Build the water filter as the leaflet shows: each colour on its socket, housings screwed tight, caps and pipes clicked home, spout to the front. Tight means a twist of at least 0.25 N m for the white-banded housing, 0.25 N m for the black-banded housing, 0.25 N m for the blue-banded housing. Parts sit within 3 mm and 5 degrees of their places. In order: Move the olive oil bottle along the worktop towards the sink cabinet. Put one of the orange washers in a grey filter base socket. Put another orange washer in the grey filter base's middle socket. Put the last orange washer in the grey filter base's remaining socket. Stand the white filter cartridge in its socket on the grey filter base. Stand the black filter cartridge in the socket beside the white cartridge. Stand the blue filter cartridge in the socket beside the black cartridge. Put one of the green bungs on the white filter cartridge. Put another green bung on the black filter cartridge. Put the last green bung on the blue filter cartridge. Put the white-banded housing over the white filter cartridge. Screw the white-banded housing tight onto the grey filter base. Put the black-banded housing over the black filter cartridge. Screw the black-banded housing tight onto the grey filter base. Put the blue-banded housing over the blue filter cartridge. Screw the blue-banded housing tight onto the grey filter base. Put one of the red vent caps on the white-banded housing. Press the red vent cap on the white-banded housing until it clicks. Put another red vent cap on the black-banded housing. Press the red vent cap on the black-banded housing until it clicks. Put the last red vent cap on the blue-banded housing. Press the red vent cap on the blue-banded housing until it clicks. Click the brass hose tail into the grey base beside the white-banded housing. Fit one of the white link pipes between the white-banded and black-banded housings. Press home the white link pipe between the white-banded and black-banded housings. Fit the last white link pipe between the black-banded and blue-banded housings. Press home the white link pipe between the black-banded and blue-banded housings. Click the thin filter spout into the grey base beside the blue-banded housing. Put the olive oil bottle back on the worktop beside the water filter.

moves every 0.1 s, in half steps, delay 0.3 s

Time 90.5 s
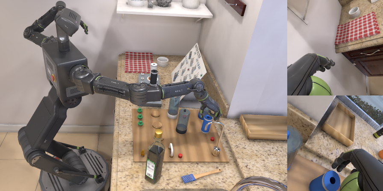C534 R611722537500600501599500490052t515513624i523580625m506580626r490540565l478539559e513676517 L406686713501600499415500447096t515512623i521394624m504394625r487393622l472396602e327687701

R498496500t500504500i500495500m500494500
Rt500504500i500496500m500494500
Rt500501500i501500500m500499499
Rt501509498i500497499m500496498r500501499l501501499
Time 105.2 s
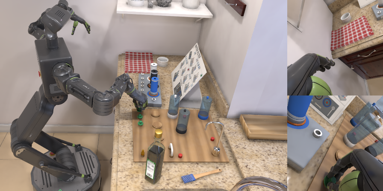C534 R518736573500600501600499502005t515535624i524555625m506556625r490540561l479540555e473678498 L409686719501600499408500462096t515512623i521394624m504394625r487393622l472396602e329687720

R493428567500486500500e535458548
R494430591500484502500
R499436606500482502500r499501498l500501498
R506444612500482500500
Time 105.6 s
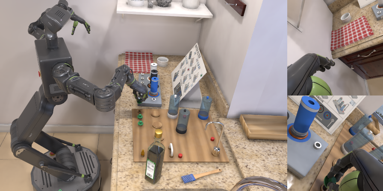C534 R517722582501600501600499510005t515535624i524555625m506556625r490541558l479541553e477671503 L408686719501600499408500462096t515512623i521394624m504394625r487393622l472396602e329687720

R512450615500482500500e543460599
R516456615500482500500r500502499e535464602
R522462615502482498500e527474600
R528466614502482498500e521482603
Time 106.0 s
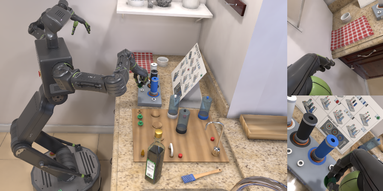C534 R518709606499600500597501523005t515535624i524555625m506556625r490542556l478542551e488662523 L409686719501600499408500462096t515512623i521394624m504394625r487393622l472396602e329687720

R536470612502484500500e515488603
R542474611502484500500
R550482611502482498500
R555488606502482498500
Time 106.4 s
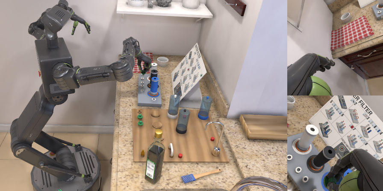C534 R524701632499600500593501536005t515535624i524555625m506556625r490543556l478542551e493658546 L409686719501600499408500462096t515512623i521394624m504394625r487393622l472396602e329687720

R554496592502484498500
R549504575502488498500
R537512548502490498500
R524518522502494498500
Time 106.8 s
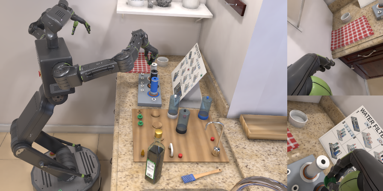C534 R535699656499600500588501548005t515535624i524555625m506556625r490543556l478542551e492660570 L409686719500600499408500462096t515512623i521394624m504394625r487393622l472396602e329687720

R514514505
hold
R500498496
hold
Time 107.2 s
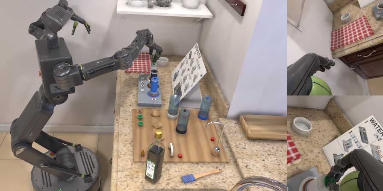C534 R541702664499600501585500552005t515535624i524555625m506556625r490543556l478542551e491664579 L409686719501600499408500462096t515512623i521394624m504394625r487393622l472396602e329687720

hold
hold
hold
R498498494
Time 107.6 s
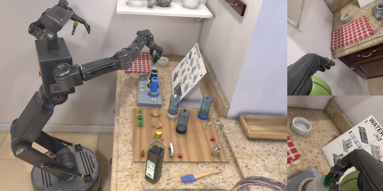C534 R541702664500600501585500552005t515535624i524555625m506556625r490543556l478542551e491664579 L409686719501600499408500462096t515512623i521394624m504394625r487393622l472396602e329687720

hold
hold
hold
R498498496500498500500
R498504496498498498500
